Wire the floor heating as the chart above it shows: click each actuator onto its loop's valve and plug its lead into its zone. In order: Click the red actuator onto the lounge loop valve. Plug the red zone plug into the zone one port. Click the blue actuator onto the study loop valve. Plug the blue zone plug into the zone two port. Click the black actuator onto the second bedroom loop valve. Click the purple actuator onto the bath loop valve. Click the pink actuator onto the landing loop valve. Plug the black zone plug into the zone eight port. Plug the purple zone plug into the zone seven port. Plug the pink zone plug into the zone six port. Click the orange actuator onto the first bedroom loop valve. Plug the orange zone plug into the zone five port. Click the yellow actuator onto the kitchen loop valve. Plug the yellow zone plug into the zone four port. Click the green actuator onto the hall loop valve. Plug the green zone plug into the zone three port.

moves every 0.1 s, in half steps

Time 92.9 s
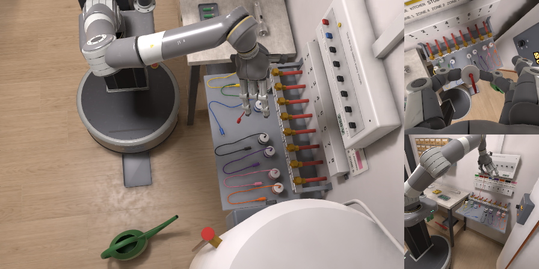C571 R570778381542589483470496405033t500468658i530595676m500524660r470595676e449754391

hold
hold
hold
hold
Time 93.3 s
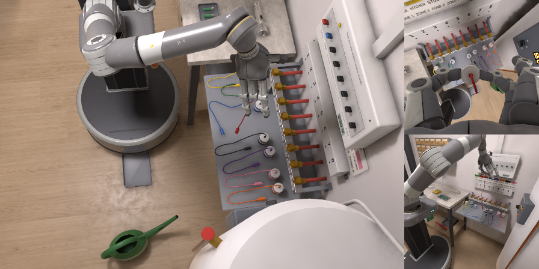C571 R570778381542589483470496405033t500468658i530595676m500524660r470595676e449754391

hold
hold
hold
R500502500
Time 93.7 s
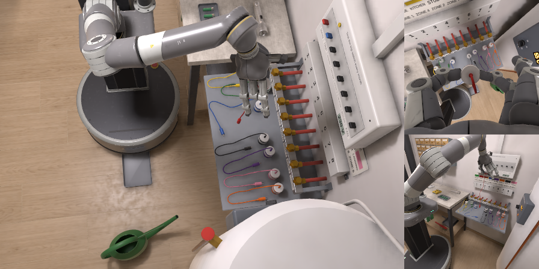C571 R570778381542589483470496405033t500468658i530595676m500524660r470595676e449754391

R501518502500498500500
R504534502500496500500
R506546501500496500500
R506552501500496500500
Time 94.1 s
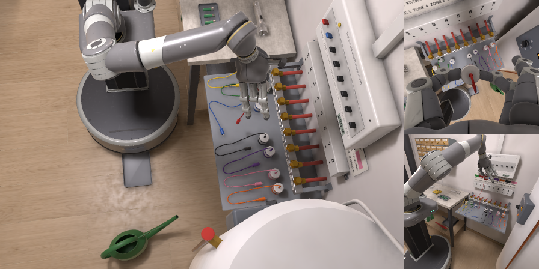C571 R571785381543589484472496404033t500468658i530595676m500524660r470595676e448757388

R504556499500496500500
R503556498500494500500e495536474
R501556494502494499500e495540474
R499554493502494499500e493536478
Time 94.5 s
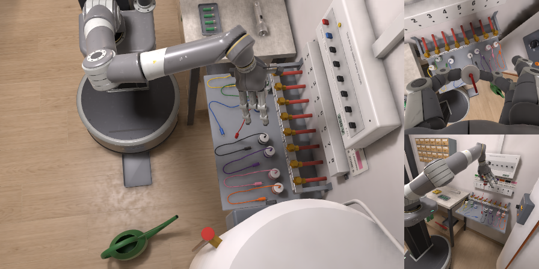C571 R572798381543589486476497403033t500468658i530595676m500524660r470595676e447764383

R497554490500494500500e491534479
R494554489500494500500e491534479
R497554490500494500500e491536479
R498554494500494500500e494534482
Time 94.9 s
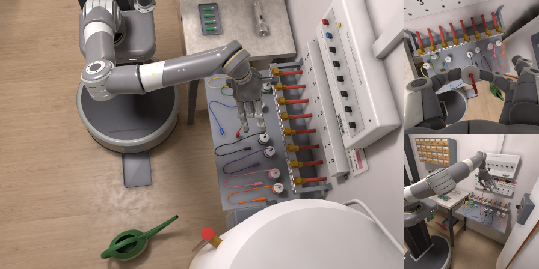C571 R571810379544589488480496402033t500468658i530595676m500524660r470595676e445772378

R502554503500494500500e496532485
R505554509500496500500e500532487
R508552517500496500500e504528489
R510550520e508524491
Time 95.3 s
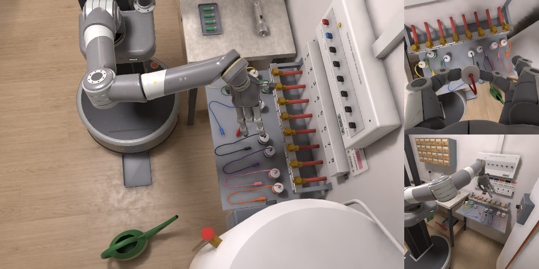C571 R572822380544589490484496401033t500468658i530595676m500524660r470595676e445779375

R511548524500498500500e511520494
R513546526e515520496
R515544529500498500500
R519540531
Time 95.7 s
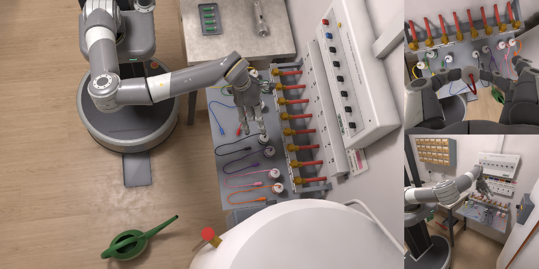C571 R575833386544589490485496401033t500468658i530595676m500524660r470595676e448784374

R520538535
R523536535
R524532537500498500500
R525530539e534516504
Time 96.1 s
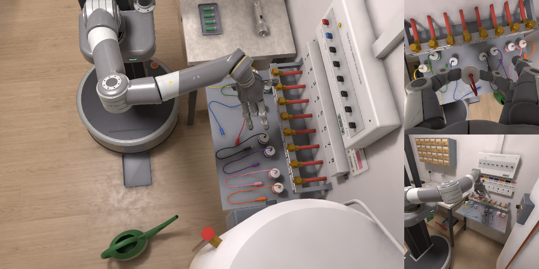C571 R581841394544589491486496401033t500468658i530595676m500524660r470595676e455785375

R527526540
R529524541
R531522542
R531520542
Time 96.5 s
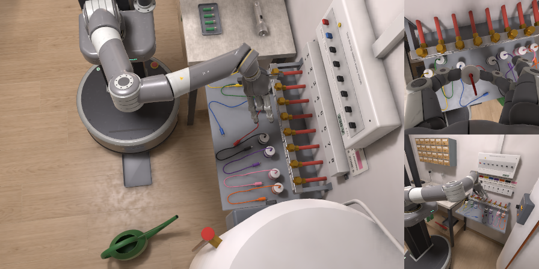C571 R587847403544589491486496401033t500468658i530595676m500524660r470595676e463787377

R531518542e538510513
R531516542
R532516544
R532514544
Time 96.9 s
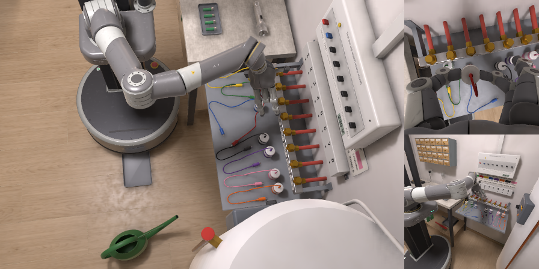C571 R595851412544589491487496401033t500468658i530595676m500524660r470595676e473788381

R531516542
R532516541e540512519
R534516540
R533516538
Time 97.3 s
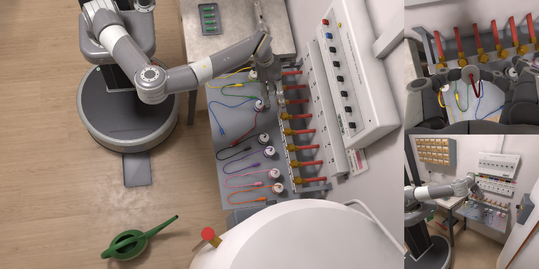C571 R602855422544589491486496401033t500468658i530595676m500524660r470595676e482790386

R533514525
R530512515
R518508506
hold
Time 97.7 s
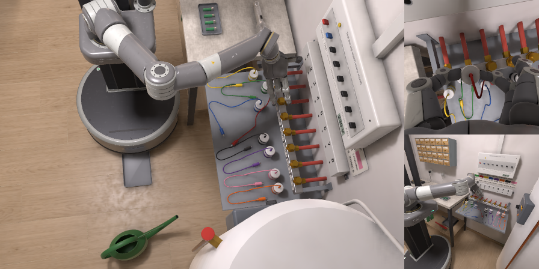C571 R608858426544589491486496401033t500468658i530595676m500524660r470595676e489792390

hold
hold
R488486501
R477474503e483488491
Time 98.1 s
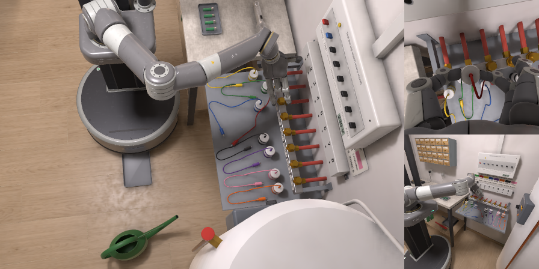C571 R608858426544589491487496401033t500468658i530595676m500524660r470595676e488791389

R470464504
R469460509
R466458514
R462456517500500500500
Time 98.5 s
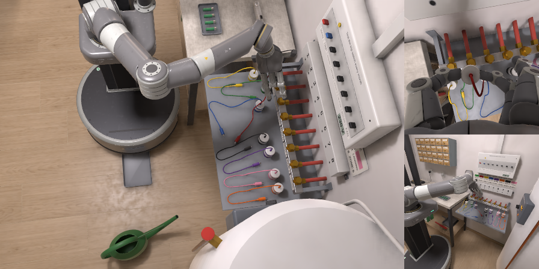C571 R600849428545589490486496401033t500468658i530595676m500524660r470595676e482785388

R464456518
R465456517e478472497
R464456518
R464456516
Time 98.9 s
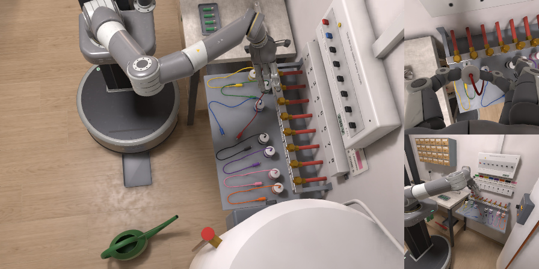C571 R592839432545589491486496401033t500468658i530595676m500524660r470595676e476777387

R465456517
R470464516
R495496504
R521530488e518528496
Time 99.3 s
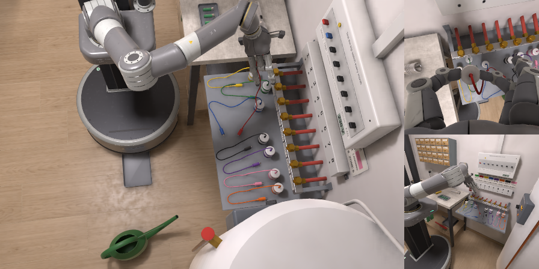C571 R587833435545589490487496401033t500468658i530595676m500524660r470595676e473772388

R535546480e526542495
R535544483e525538496
R532542482e523536497
R532544482
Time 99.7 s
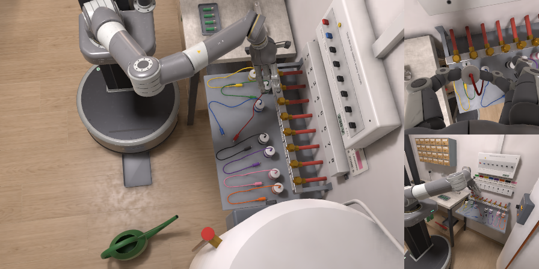C571 R595843430544589491487496401033t500468658i530595676m500524660r470595676e479780387

R532546482
R532544482
R533542484
R533538487e524536504
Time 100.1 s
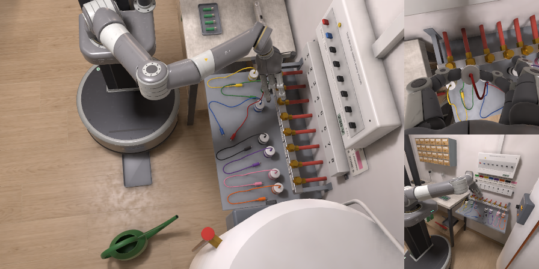C571 R602853426544589491487497401033t500468658i530595676m500524660r470595676e484787388

R533530494e523532507
R530520499e523522510
R517508502
hold
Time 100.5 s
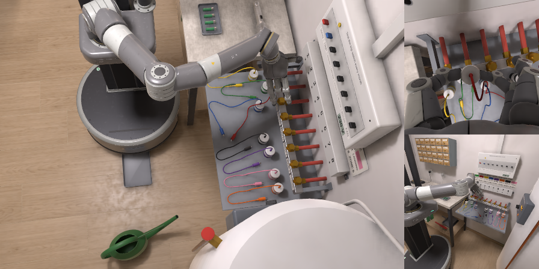C571 R608858426544589491487496401033t500468658i530595676m500524660r470595676e489793389

hold
hold
hold
R499508496
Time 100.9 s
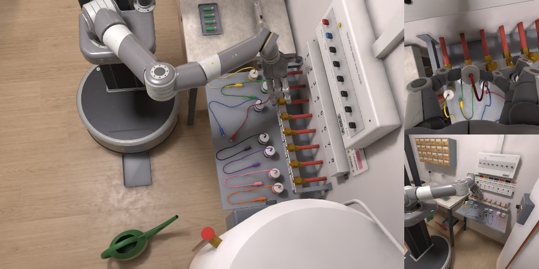C571 R608858426545589491487496401033t500468658i530595676m500524660r470595676e488793389

R498518494
R498524497
R499522498
R500524500
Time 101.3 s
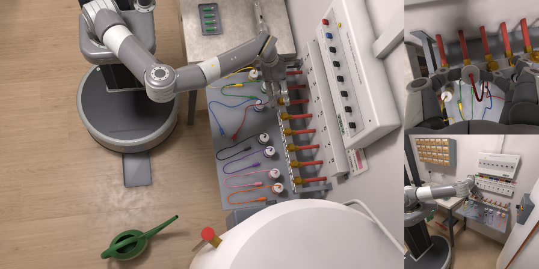C571 R608863425545589491487496401033t500468658i530595676m500524660r470595676e488795389

R500528500
R497532500
R497542500m500468483e502528496
R497544500
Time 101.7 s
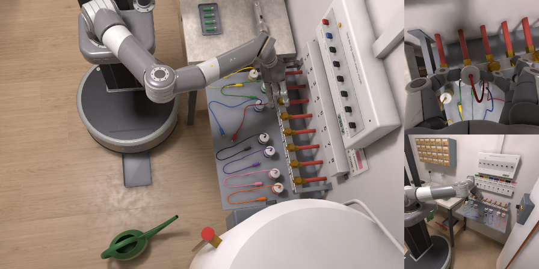C571 R608865425546588490486496401033t500468657i530595676m500524658r470595676e488797388

R497540500
hold
hold
R497528500
R496516501
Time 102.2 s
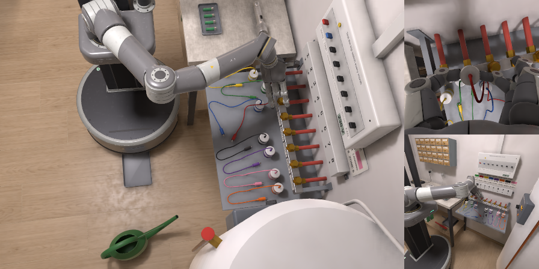C571 R608865425545589491486497401033t500467656i530595676m500524657r470595676e489797389

R496504501
R496494501
R497492500
hold
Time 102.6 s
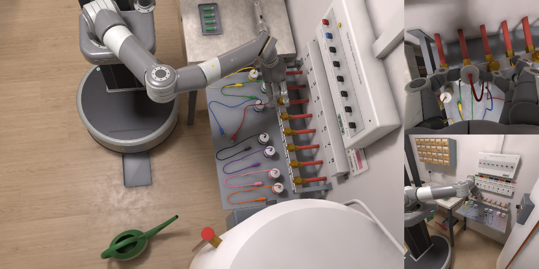C571 R608864425544589490487496401033t500467658i530595676m500523659r470595676e488795389

hold
R498500501t500516493m500476488
R498502501t500506498m500491497
Rt500499500m500500501
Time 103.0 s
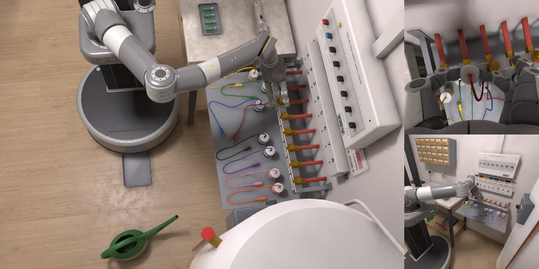C571 R608864425545589490487496401034t500466658i530595676m500524659r470595676e488795389

Rt500498500m500501500
R498504501t500497500m500502500
Rt500496499m500503499
Rt500492505i500514493m500513504r500514492
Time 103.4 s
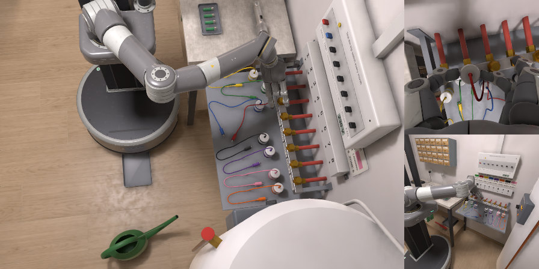C571 R608864425545589491487496401041t500463658i530596675m500527660r470595676e488795389

Rt500496504i500517491m500515505r500520488
Rt500499502i500516490m500509503r500520487
Rt500502500i500516489m500502501r500515490
Ri500513491r500510493
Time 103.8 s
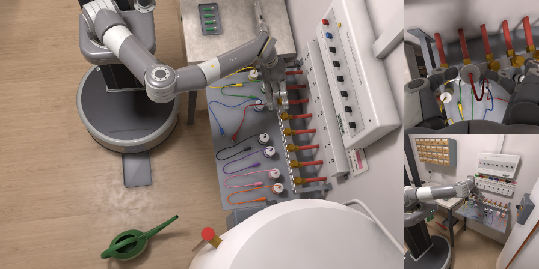C571 R608864425545589491487496401055t500460662i530618662m500538664r470619662e488795389

Ri500509493r500507494
R497496500t500505496i500504496m500495496r500504496
R491482502t500512496m500487496
R482464504500502500500i500503497e486478496
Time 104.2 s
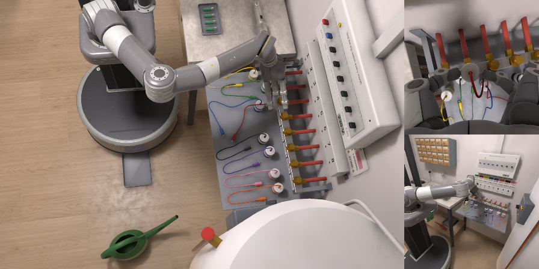C571 R607862425545589491486496401040t500467659i530621660m500530661r470620661e488794388

R470446504500510500500m500494499e480458498
R461434505499522498500t500493502e478438505
R459436507498540497500t500503500i500503497m500497500r500503497
R460446504498554497500
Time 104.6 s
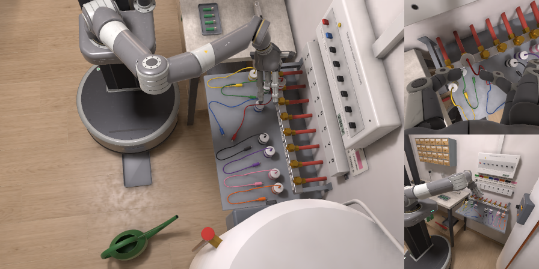C571 R598848426544588480464496407033t500469659i530621661m500525660r470620661e483781390

R458462498498560497500r500503497e499412547
R454478487498560497500i500503497r500503497e500424548
R449496477496560498500r500503497e502436547
R445512469493562498500i500503497r500503497e505446545
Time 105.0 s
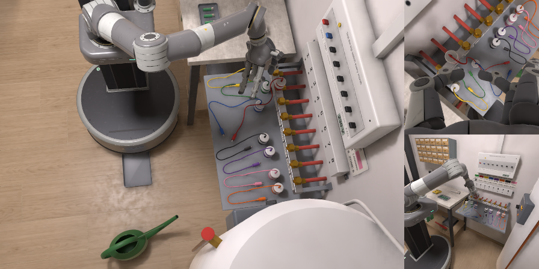C571 R587845422532586460426496433027t500474658i530619662m500523660r470617663e482764400

R442528462493562498500i500503497r500503497e509460541
R440542456494562499500i500503497e513474536
R441554457496558501500i500503497r500505496e522488531
R446562461494554502500i500503497e528500526
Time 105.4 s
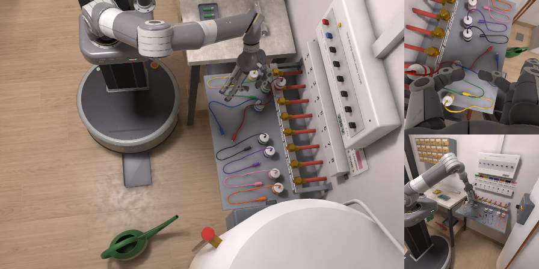C571 R574855413512584446404496472026t500474658i530617664m500523660r470617663e485758407

R451566467494550502500r500506495e532512521
R456568473496546501500i500505496r500505496e532520515
R460568475496542501500r500504496e534526511
R463568478496540501500i500506495e535530508
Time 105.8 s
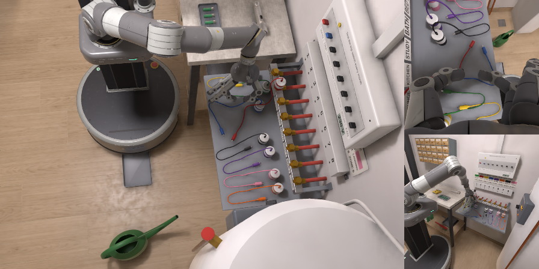C571 R564870406492582443400495507026t500474658i530620661m500523660r470623659e492762410

R465568482497538502500i500505496e532534505
R468564482497534502500i500504496e530538502
R473554485497526502500
R481542489498520501500
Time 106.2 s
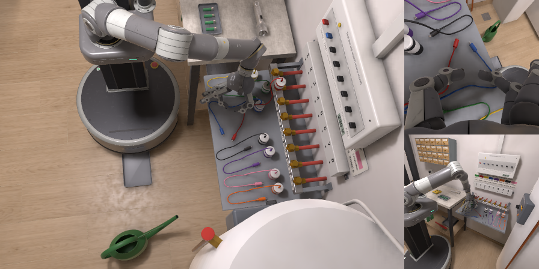C571 R558882403478580444404494529026t500474658i530623658m500523660r470624657e498769411

R489522496
R497506500500502500500
hold
hold
hold
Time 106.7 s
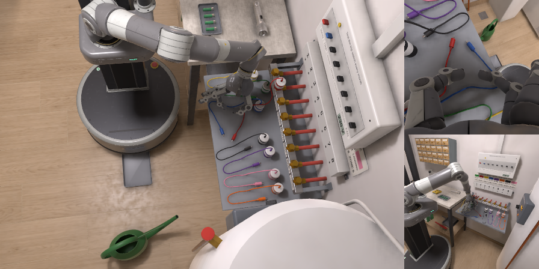C571 R556885403476580445406494533026t500474658i530624657m500523660r470624657e500771411

R504502482t500499500m500501500
R507508464
R513516442500498500500e491522472
R517518428502496499500e488528466
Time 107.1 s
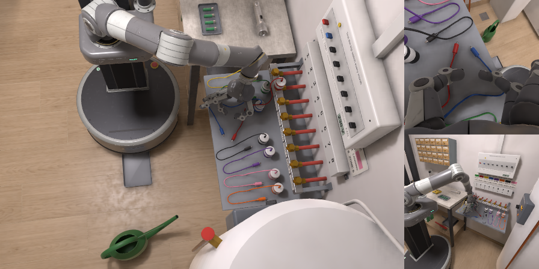C571 R558887395476580445406494533028t500473658i530624657m500524660r470624657e499774408

R520520428502496499500e491532469
R520520438499496498500e497532477
R516522452e499528483
R509524463
